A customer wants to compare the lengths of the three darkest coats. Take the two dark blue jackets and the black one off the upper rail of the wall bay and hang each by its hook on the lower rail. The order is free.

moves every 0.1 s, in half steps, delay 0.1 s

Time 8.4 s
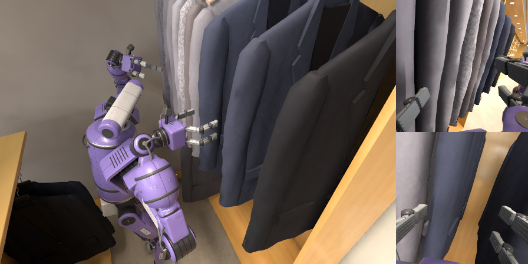C541 R503630422583507555556496417128e477691340 L446628519588507452459459419128e378690598

hold
R499496496 L496498501
R495490491501500497500 L489494506
R487480483502500495500 L482488509
R480468475502500493500 L478484510
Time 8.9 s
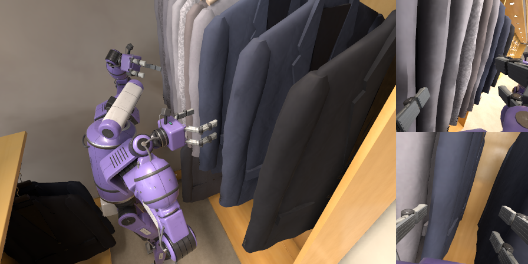C541 R502629421583506556556496417128e477691340 L444627520588507452459459419128e378690598

R475458467503500490500 L474482512
R470450460505500490500 L475482513
R472452459503500490500 L477484513
R474458465504500492500 L483486511
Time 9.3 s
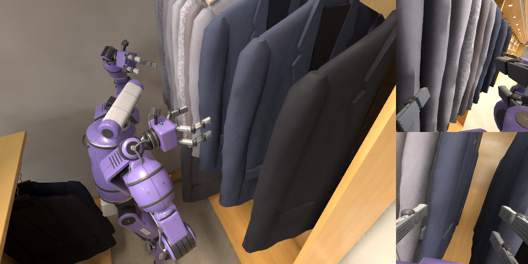C541 R497619413583498556556494417128e477689340 L439623522588507452459459419128e378689598

R481468473504500492500 L489492506
R487478483 L496498501
R495486491501502497500
R497494497
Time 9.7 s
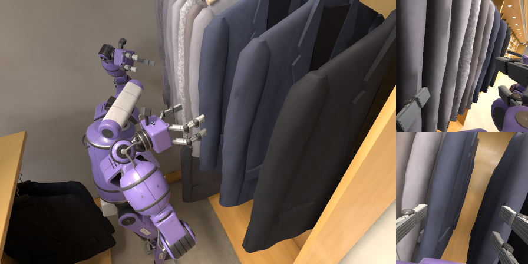C541 R493613408583494556555493417128e477686340 L437622523588507452459459419128e378688598

hold
hold
hold
R502500499
R503494497504500499500
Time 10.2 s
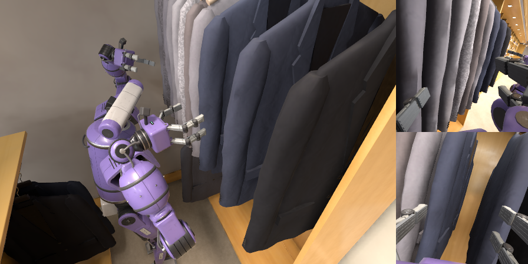C541 R493613407583493555555493417128e477685340 L437622523588507452459459419128e378688598

R504486492510502498500
R506478487516504498500e494504496
R508468482522504496500e489506493
R508458476528506494500e489504493
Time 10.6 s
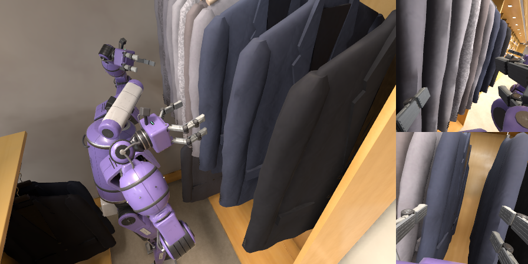C541 R494609405584487553553500415128e476686339 L437622523588507452459459419128e378688598

R507450468533508492500e486506490
R507444461538508488500e483512489
R504436454541508485500e483512489
R499430445544508482500e481508490
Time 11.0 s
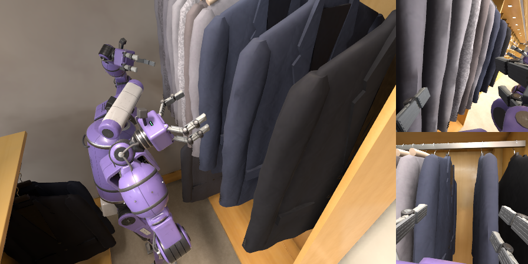C541 R496597398585469543549519415128e473687337 L437622523588507452459459419128e378688598

R491426440547506476500e481512490
R482424434547506472500e479512489
R473422431546506468500e473510484
R460424432542504463500e472506487
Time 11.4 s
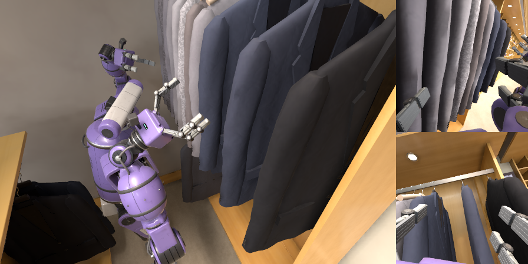C541 R493581384579443523551539423128e469689335 L437622523588507452459459419128e378688598

R449428436538502458500e474512486
R436430441532500454500e471512485
R428438454524498451500e467508486
R418444468516496450500e467506486
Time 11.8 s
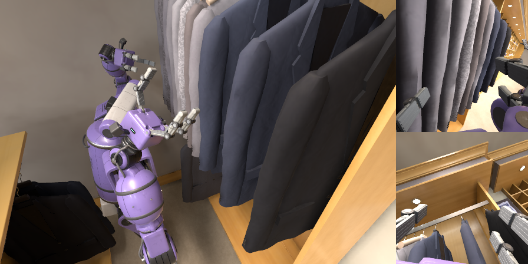C541 R481565371557418505563540434128e462690332 L437622523588507452459459419128e378688598

R414456487505494451500e467508486
R415466508495494453500e465504487
R419476528485496454500e465500487
R430488547475496462500e462500488
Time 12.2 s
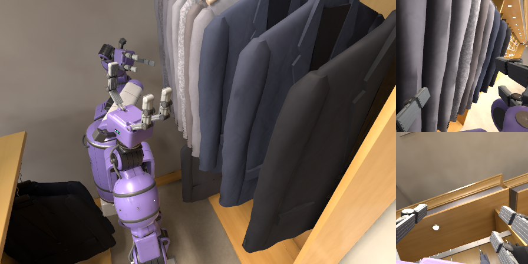C541 R463555370524403505577516438128e455690329 L437622523588507452459459419128e378688598

R444500563467496469500e464500488
R460512570464498477500e467498491
R474520574460502485500e471500491
R492526576459504494500e472494493
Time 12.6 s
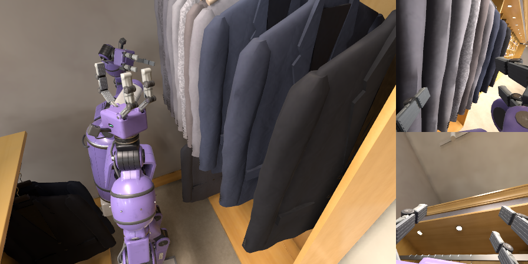C541 R452556383504404529578485439128e447690326 L437622523588507452459459419128e378688598

R509530571460508500500e475492494
R526534565460512508500
R542536555463514516500e479492495
R554538544469518520500e477490496
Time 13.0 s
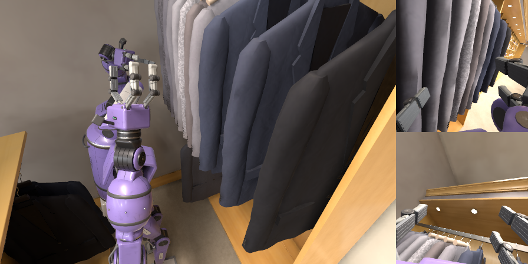C541 R455563399509417555575469441128e440688324 L437622523588507452459459419128e378688598

R569538530475522524500e477490496
R572536516478524527500e478486498
R575532502482526528500e480488497
R575528490489528528500e480488497
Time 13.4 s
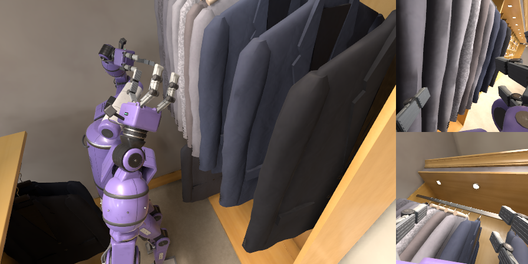C541 R470571404533432566570471435128e435686323 L437622523588507452459459419128e377688598

R570524476495528527500e480490497
R567520467501528525500e480488499
R558516462504528522500e482490498
R551512458505528519500
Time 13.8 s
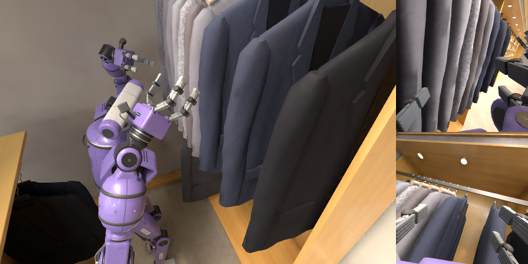C541 R485576399559443558559482422128e431684323 L437622523588507452459459419128e378688598

R544508456506526517500
R536506459509522514500
R528504460510520511500
R523502464508518510500
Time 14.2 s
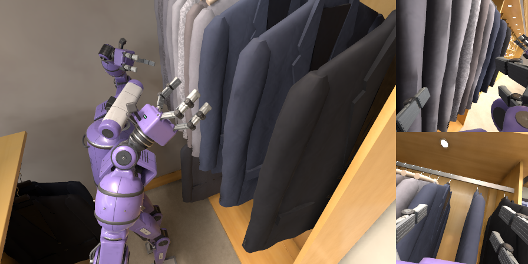C541 R494578389574448543546493411128e428681323 L437622523588507452459459419128e378688598

R517500470507514506500
R511500477506510504500e491494499
R509502484505508502500
R505500490
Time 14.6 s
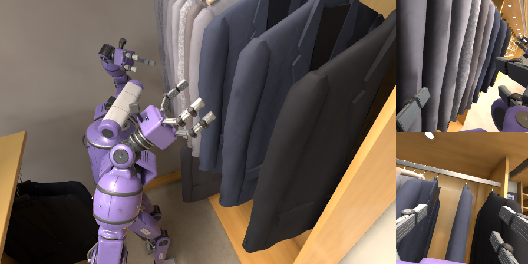C541 R498578383580450533537499407128e427680323 L437622523588507452459459419128e378688598

hold
R500500500
hold
hold
R512500504501500502490
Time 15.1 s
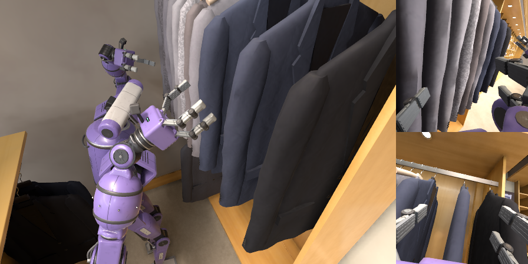C541 R498578382581450531536500407128e427680323 L437622523588507452459459419128e377688598

R528500507501500502465
R550498514
R568496518500502500460
R584496525500502500461e539468509
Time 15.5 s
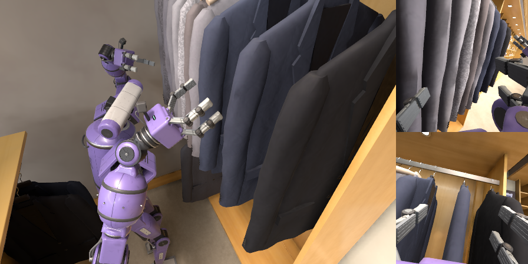C541 R504578384581450531536500407123e430678323 L437622523588507453459459419128e377688598

R588494530e543464512
R588494530e548466514
R581492530e549466516
R567494525
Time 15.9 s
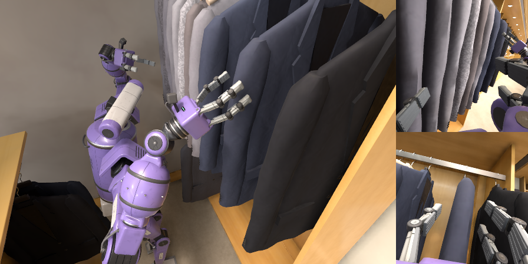C541 R523577390581451531536500407084e440670326 L437622523588507453459459419128e378688598

R549496518
R534500511
R522500507500500500460
R515500507500500500460
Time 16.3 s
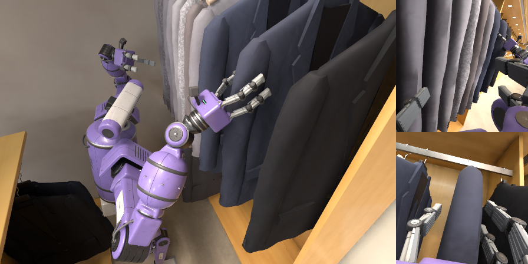C541 R535576395581450531535500406084e447665329 L437622523588507453459459419128e378688598

R517500506500500500460
R512500504
R503500501500500500460
R500500500500500500460
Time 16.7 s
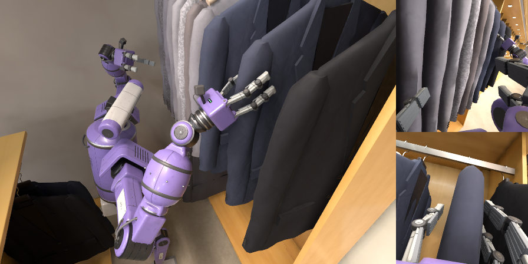C541 R538576396581450531536500407069e449664330 L437622523588507453459459419128e378688598

R498500501500500500460
R498500501500500500490
R501500502500500500490
R501502502499500498490
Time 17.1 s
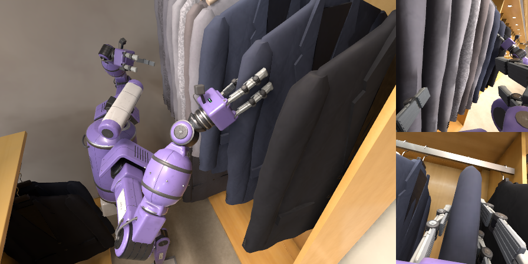C541 R538576396582451530535501406046e449664330 L437622523588507452459459419128e378688598

R501500502499498498490
R498500501
hold
hold
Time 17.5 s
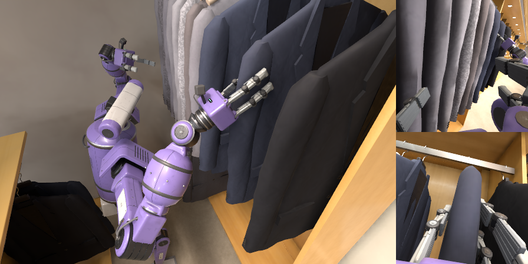C541 R538576396581451531535501407046e449664330 L437622523588507452459459419128e378688598

R501500502499500498500
R500500500
hold
R498498501
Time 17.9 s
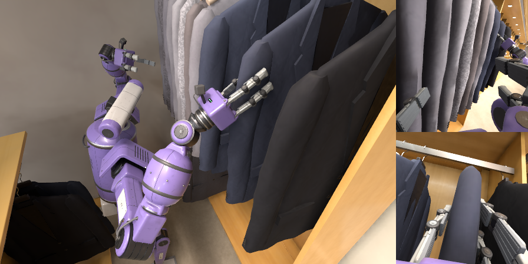C541 R538576396581450530535501406046e449664330 L437622523588507452459459419128e378688598

R499488503500498496500
R498474501502498493500
R497460499503500490500
R500452500504500488500
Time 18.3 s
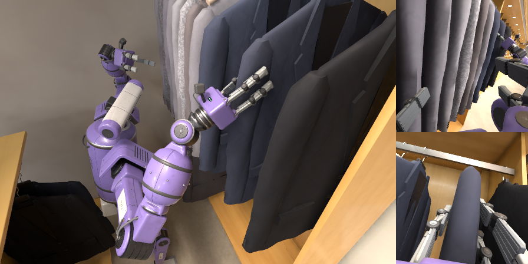C541 R538574396581451531536501407045e450663330 L437622523588507452459459419128e378688598

R510452498505500485500
R524462495506500483500
R537478495
R538494493
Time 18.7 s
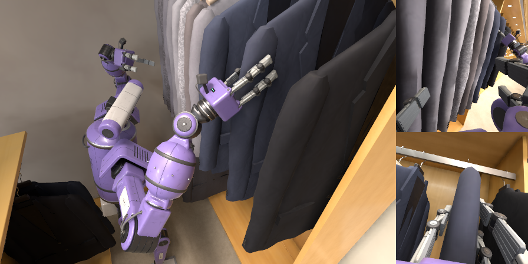C541 R541567396580449531537500407045e454660333 L437622523588507453459459419128e378688598

R523514494
R509534495
R499556496e476530481
R493570494e475546477
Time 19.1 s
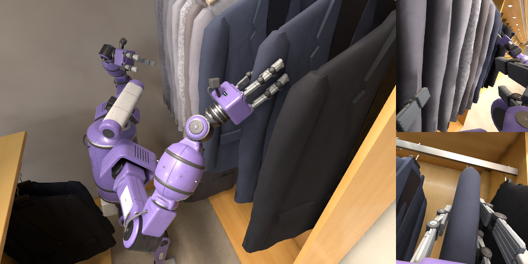C541 R548574396580449531536500407045e452662332 L437622523588507452459459419128e378688598

R494578496e486562480
R498578494e498574484
R499584492502502495500e516598490
R498586488e535632498
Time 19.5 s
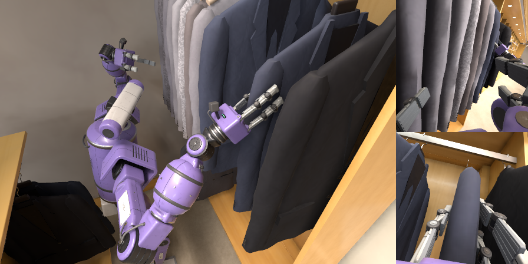C541 R548590396580449531536499407045e449671328 L437622523588507452459459419128e378688598

R501592491e535646508
R501592487e521644516
R500600483e513656525
R494592485e512658538
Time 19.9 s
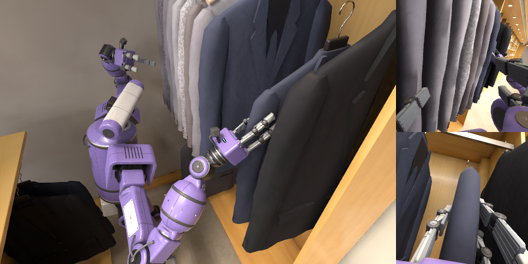C541 R549613393580448530535500406045e451697328 L438622523588507453459458419128e378688598

R498594488e510664552
R502598489e501660561
R502598493505498492500e488644566
R498598494e479632570
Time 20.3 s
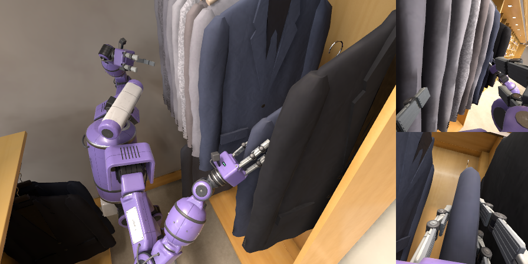C541 R549639390580448530535499406045e447730337 L437622523588507453459459419128e378688598

R494594496e470618569
R495598498e462608571
R498598501e454586561
R501600502e445560542 L501500502
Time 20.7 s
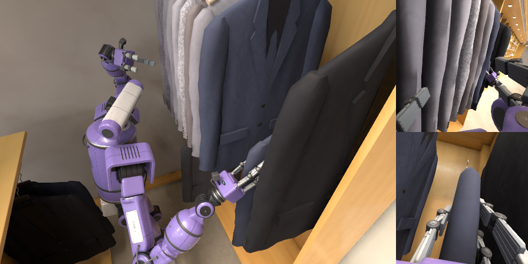C541 R549659389579447530535499406045e440746346 L437622523588507452459459419128e378688598

R498602501
R495598498e445518512
R496598500e450506503
R497598499e461504504
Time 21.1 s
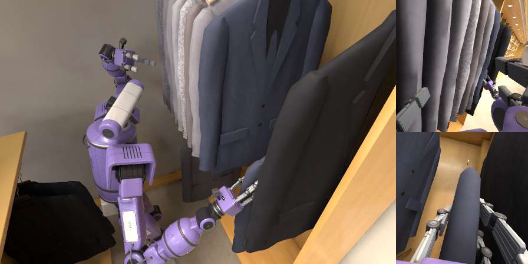C541 R549683390579447530536500407045e427753350 L437622523588507452459459419128e378688598

R498598501e470504505
R498598501e480498499
R496596501e490496495
R496596501e496502501
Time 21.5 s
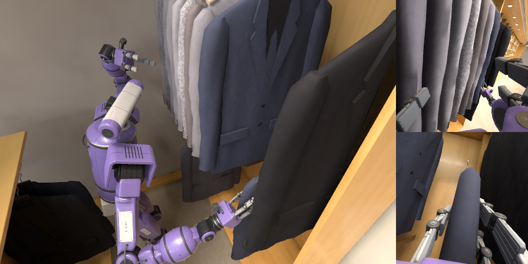C541 R549706389579447530535500406045e419752350 L437622523588507452459459419128e377688598

R498598501e507502502
R498596501e515502501
R498592501
R498578501
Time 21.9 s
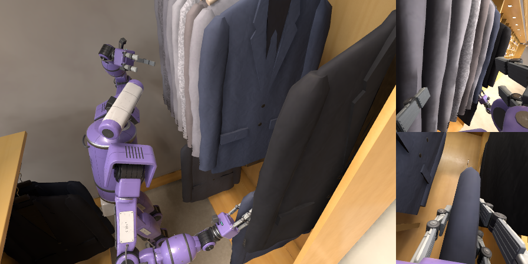C541 R548730389579447530536500407045e419752349 L437622523588507453459459419128e378688598

R499556503e524506506
R498538501e527504505
R498516501e522506507
R498502501
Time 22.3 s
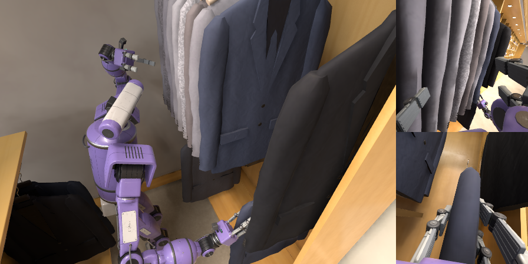C541 R548745389580448530535500406045e421752349 L437622523588507452459459419128e377688598

R498494501
hold
hold
R500500500e520512508 L503506501
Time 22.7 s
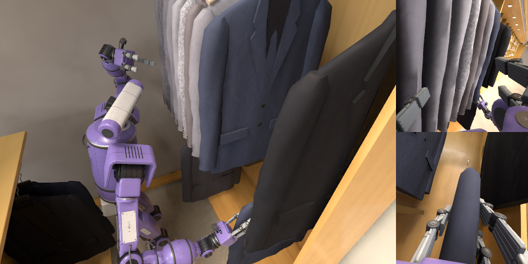C541 R548746389581449531536500407045e421751349 L437622523588507452459459419128e377688598

R500518500503500490500e526504495 L508520505499500503500e515514505
R500536500503500490500e529506487 L511536507e527528509
R498542501e531512485 L505544502499500503500e534538511
R498546501505498485500e533522490 L500552500e534546511
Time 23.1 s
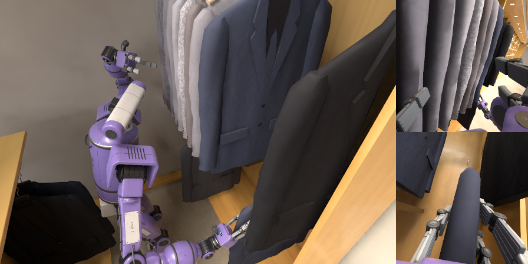C541 R548752389581450530535500406045e424751347 L439626524588508453460457419128e381692599

R500534500506498483500e528528494 L493544498e527540509
R500528500e519530495 L493540498e524536508
R499528503e513532495 L493538498e522534507
R498528501505500485500e511534496 L493536498501502497500e519534506
